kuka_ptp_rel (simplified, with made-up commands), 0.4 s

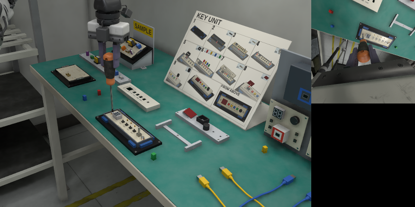R joints -55 103 77 133 71 89 -112, 565 -86 199, -2 -2 -100, 54 -84 1, 31. Torso joints 641. Base. Camera 101 -936 602, 52 70 -49, 81 -59 2

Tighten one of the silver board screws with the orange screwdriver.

PTP_REL {A1 1.76, A2 -3.08, A3 -1.15, A4 -0.55, A5 1.61, A6 3.54, A7 22.56}
GRIP(21.7)
